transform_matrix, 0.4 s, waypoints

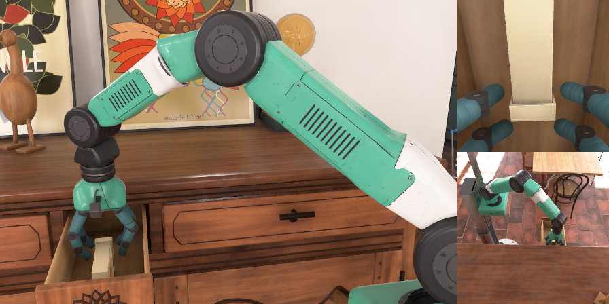R 531 -371 1075, 1 -11 -99, 100 0 1, 48, tips 18 -32 146, 18 32 146, -18 27 146, -18 -27 145. Camera 450 426 1480, -19 -94 -27, -98 20 0
matrix: 0.001 1.000 0.006 0.531 0.994 -0.001 -0.107 -0.371 -0.107 0.006 -0.994 1.075; gripper: 0.048; thumb: 0.018 -0.032 0.146; index: 0.018 0.032 0.146; middle: -0.018 0.027 0.146; ring: -0.018 -0.027 0.145

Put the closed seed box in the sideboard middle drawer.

matrix: 0.001 1.000 0.006 0.531 0.994 -0.001 -0.107 -0.371 -0.107 0.006 -0.994 1.084; middle: -0.018 0.031 0.146; ring: -0.018 -0.032 0.146
